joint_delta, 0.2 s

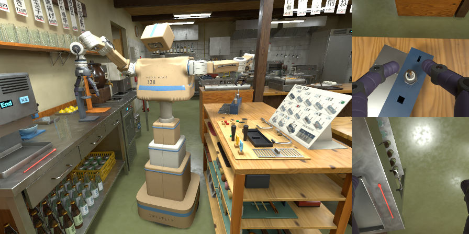R joints 128 7 -143 51 -82 57 29, 487 -283 1139, 0 0 -100, 0 100 0, 126, tips 0 -74 146, 0 74 147. L joints 89 114 76 53 67 13 30, -490 561 1062, -63 -22 -75, -33 94 0, 28, tips 0 22 146, 0 -22 146. Torso joints 530. Base. Camera 1293 495 1296, -91 -29 -30, -29 96 -4

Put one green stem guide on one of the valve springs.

R500500500500500500500500 L500498499504500499498499t500501500i500499500
